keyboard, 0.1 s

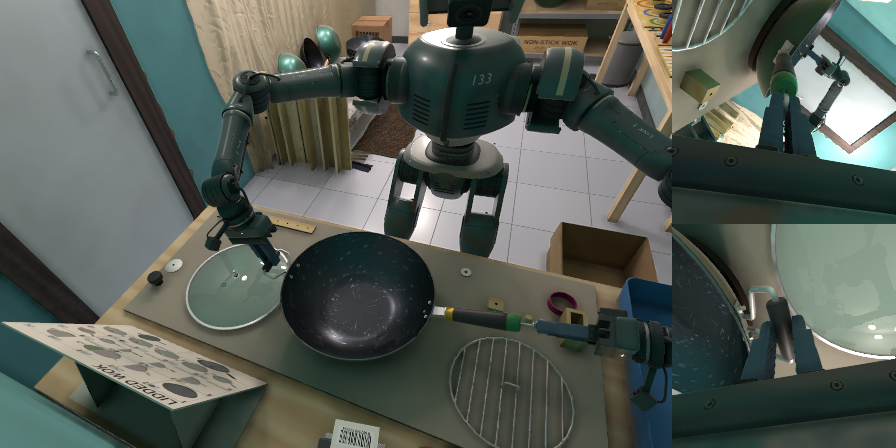R -221 641 556, 31 94 -14, -87 33 37, 17. L 308 605 325, -88 27 40, -39 -89 -25, 4. Base. Camera 748, -7 69 72, 100 10 0

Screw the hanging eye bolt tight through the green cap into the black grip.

R> x5 L> a2 f1 w2 x4
